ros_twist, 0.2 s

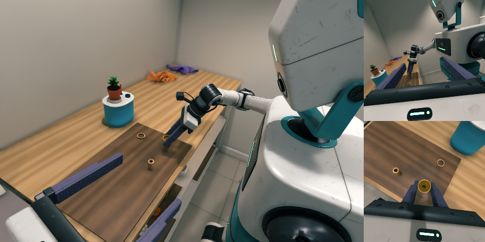R 445 -161 69, 47 19 -86, 37 -93 0, 41. L 312 212 302, -19 -98 -7, -98 20 -5, 128. Base. Camera 189 394 590, 29 -77 -57, -90 -42 12

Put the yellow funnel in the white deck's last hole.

right_twist: {linear: {x: 0.000, y: 0.000, z: 0.092}, angular: {x: 0.00, y: 0.00, z: 0.00}}
right_gripper: {position: 0.028}
left_twist: {linear: {x: 0.000, y: 0.000, z: 0.000}, angular: {x: 0.00, y: 0.00, z: 0.00}}
left_gripper: {position: 0.128}
cmd_vel: {linear: {x: 0.000, y: 0.000}, angular: {z: 0.00}}
